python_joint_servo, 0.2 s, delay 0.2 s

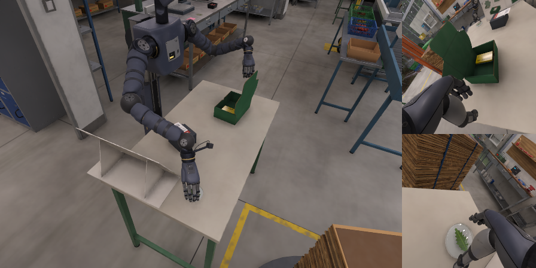R joints 54 57 -64 62 43 -56 63, 618 -566 847, 0 0 -100, 68 -73 0, 96, tips 15 -12 123, 21 104 125, 4 106 125, -12 106 122, -28 105 102. L joints 16 48 6 105 79 -93 -41, 469 351 963, 0 0 -100, -55 84 0, 34, tips 15 -22 124, 21 -71 125, 4 -71 125, -13 -72 122, -28 -74 109. Torso joints 721. Base. Camera 913 -1082 1721, -35 65 -68, 86 50 4
right.servo_j([0.949, 0.997, -1.115, 1.084, 0.744, -0.976, 1.095])
right.gripper.move(0.096)
right.move_thumb(0.015, -0.012, 0.123)
right.move_index(0.021, 0.104, 0.125)
right.move_middle(0.004, 0.106, 0.125)
right.move_ring(-0.012, 0.106, 0.122)
right.move_little(-0.028, 0.105, 0.102)
left.servo_j([0.278, 0.832, 0.100, 1.829, 1.370, -1.625, -0.711])
left.gripper.move(0.034)
left.move_thumb(0.015, -0.022, 0.124)
left.move_index(0.021, -0.071, 0.125)
left.move_middle(0.004, -0.071, 0.125)
left.move_ring(-0.013, -0.072, 0.122)
left.move_little(-0.028, -0.074, 0.109)
torso.move(0.721)
base.move(0.000, 0.000, 0.000)

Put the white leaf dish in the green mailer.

right.servo_j([0.946, 0.994, -1.116, 1.086, 0.732, -0.976, 1.105])
right.move_thumb(0.015, -0.013, 0.123)
right.move_index(0.021, 0.106, 0.124)
right.move_middle(0.004, 0.107, 0.125)
right.move_ring(-0.012, 0.107, 0.122)
right.move_little(-0.028, 0.104, 0.102)
left.move_index(0.021, -0.072, 0.126)
left.move_ring(-0.013, -0.071, 0.121)
